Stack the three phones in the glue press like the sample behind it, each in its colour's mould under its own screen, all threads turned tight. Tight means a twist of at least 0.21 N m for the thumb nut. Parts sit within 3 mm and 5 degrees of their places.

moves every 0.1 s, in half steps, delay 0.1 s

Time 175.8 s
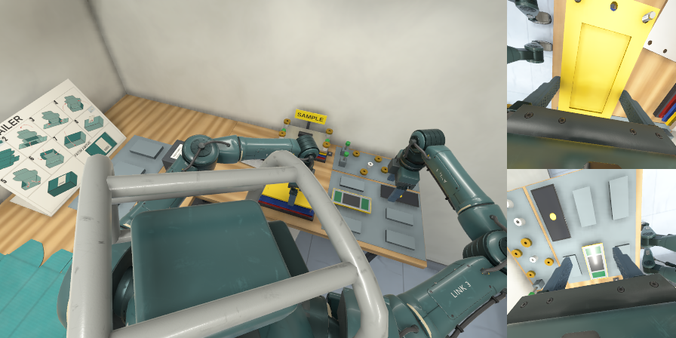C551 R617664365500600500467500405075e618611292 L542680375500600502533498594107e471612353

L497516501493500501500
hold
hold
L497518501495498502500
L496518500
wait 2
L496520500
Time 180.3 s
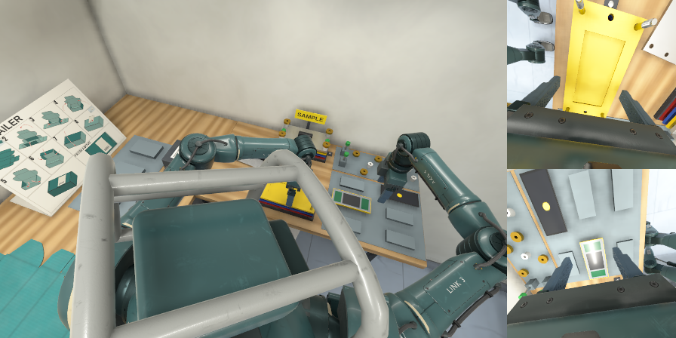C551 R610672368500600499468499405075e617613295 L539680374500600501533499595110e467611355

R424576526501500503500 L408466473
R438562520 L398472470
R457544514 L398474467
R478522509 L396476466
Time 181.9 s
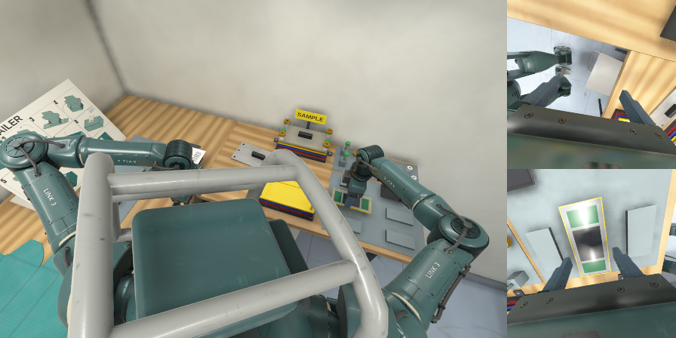C551 R592690375499600499469499405075e611620305 L458664350501600501533499595110e384599337

L489500499
L497500501499500502500
hold
hold
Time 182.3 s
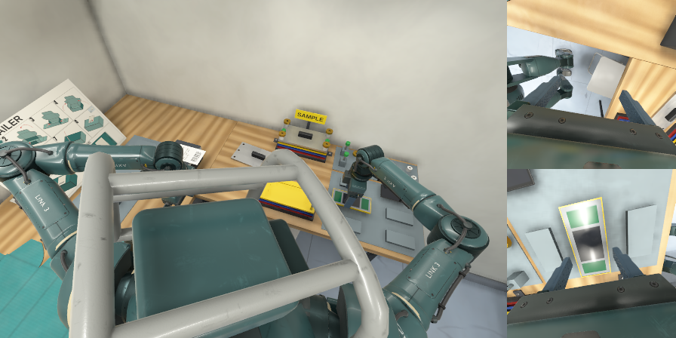C551 R592690375499600499469499405075e611620305 L454664349500600500533499595110e380601334

R500508500501504503500
R500516500501506503500
R500520500
R499516502500502500500
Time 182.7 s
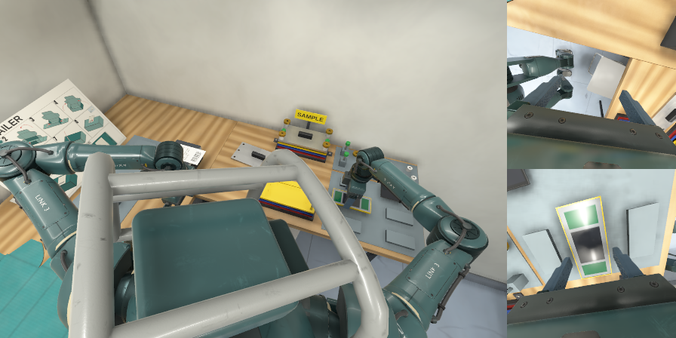C551 R592692375498600500467499406075e611621304 L454664349500600500533500595110e380601334

R499510502
R500504500
hold
hold
R500500500500500500486
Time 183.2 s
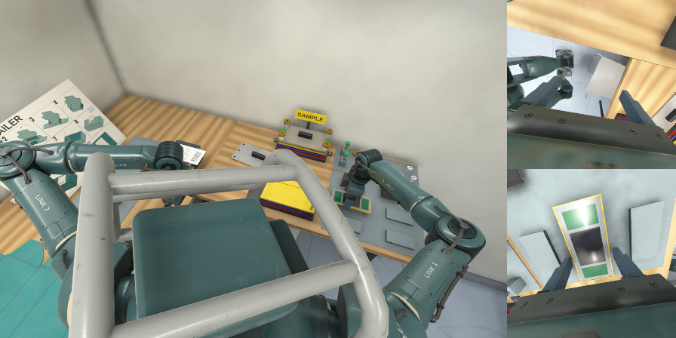C551 R592694375498600500466499406075e610622305 L454664349500600500533500595110e380601334

hold
hold
hold
hold
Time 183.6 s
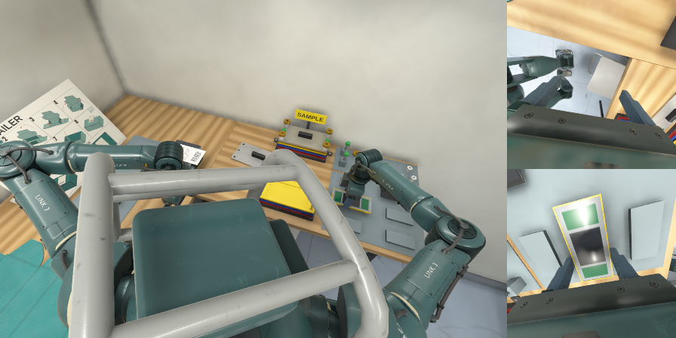C551 R592694375498600500466499406066e610622305 L454664349500600500533500595110e380601334

R500500500500500500495
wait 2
R493474501
R484448501
R464424504
R444416503
R426418504e483460520
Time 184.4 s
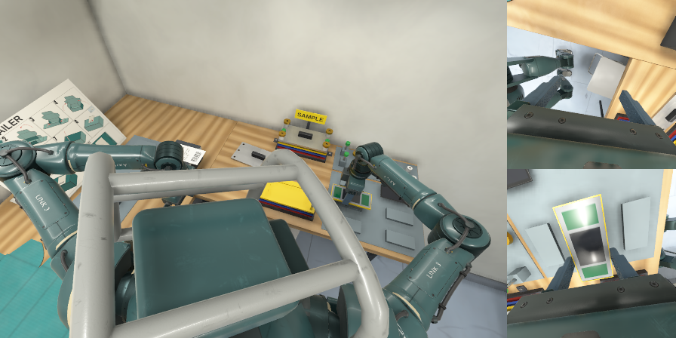C551 R590687375498600500466499406066e610619305 L454664349500600500533500595110e380601334

R414432505e475462527 L500500500
R401458505
R392482505
R386494506
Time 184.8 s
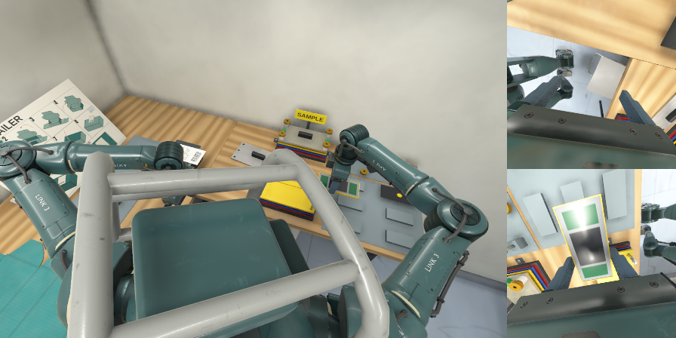C551 R574672376498600499466499406066e605612311 L454664349500600500533500595110e381601334

R386500506
R386504506
R392510505
R415534503
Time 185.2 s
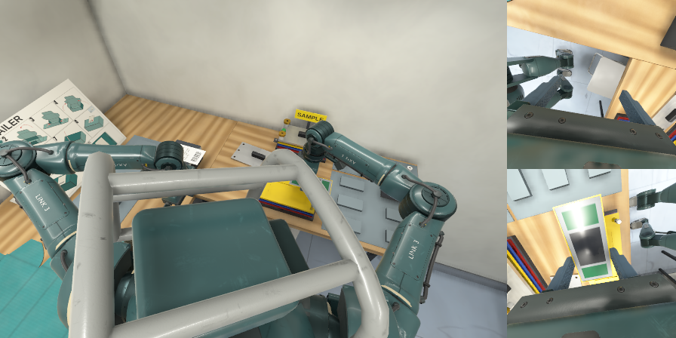C551 R547671377498600499466498406066e594611321 L454664349500600500533500595110e381601334

R442556504
R471558503
R488546501
R498526499
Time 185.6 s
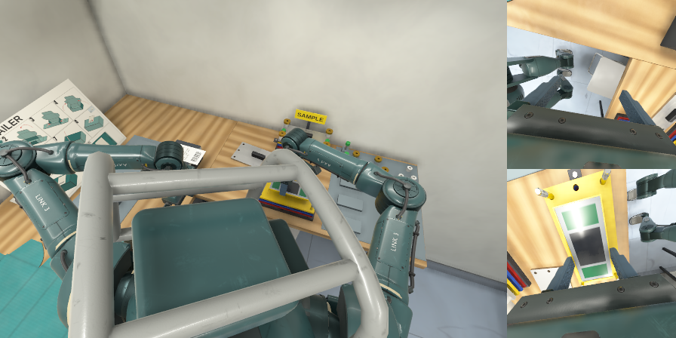C551 R534680378498600498466498406066e586616326 L454664349500600500533500595110e381601334

hold
hold
R500498500
hold
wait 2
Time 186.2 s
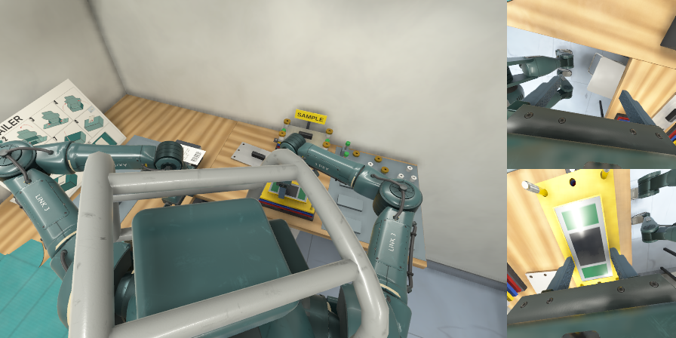C551 R533683378498600499466498406066e585618326 L454664349500600500533500595110e380601334

R498502499501500498500
R498506499
R498508499
R498508499
R500508500
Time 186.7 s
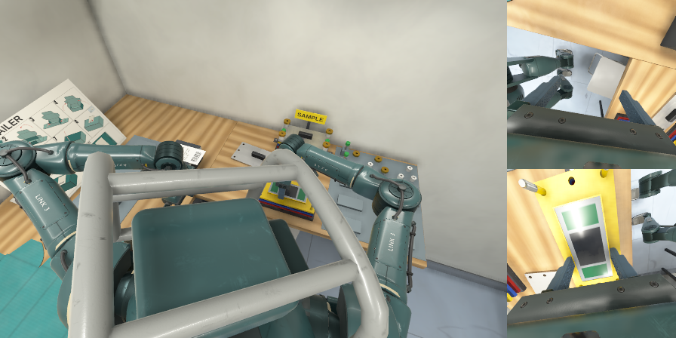C551 R533685378499600499466499406066e585618327 L454664349500600500533500595110e380601334

R500508500
hold
hold
hold
